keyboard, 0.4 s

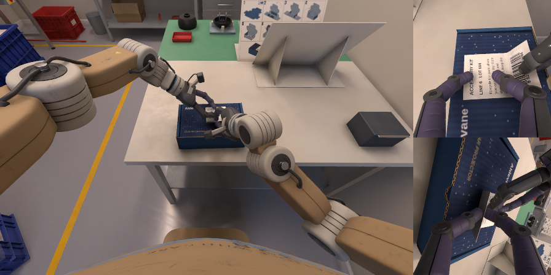R 36 435 374, -29 68 67, -27 -73 63, 0, tips 0 -7 145, 0 9 146. L 23 449 440, 74 67 2, 3 0 -100, 27, tips 0 22 146, 0 -21 146. Base. Head 0 54. Camera 1341, 0 81 58, 100 0 0

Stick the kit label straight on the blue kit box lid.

R> a4 f1 s2 k11 l5 z23 thumb 0 -14 0 index 0 7 0 L> a1 x27 thumb 0 -14 -5 index 0 20 -8
